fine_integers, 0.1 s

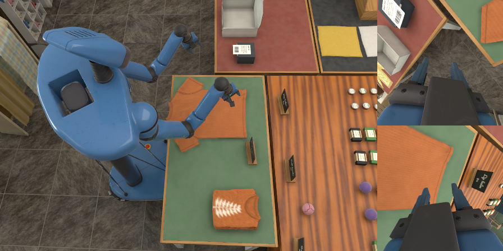R 614 -151 183, 40 1 -91, 91 -8 40, 57. L 613 261 183, 41 0 -91, -91 0 -41, 57. Base. Camera 4 -836 1699, 18 39 -90, 86 -50 -5
61389,-15081,18273,20779,19213,4452,5650,61307,26111,18309,-19929,19889,-4216,5672,0,0,0

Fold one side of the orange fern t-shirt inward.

61417,-14974,18269,20766,19215,4446,6650,61343,26224,18247,-19921,19925,-4238,5671,323,-2341,903
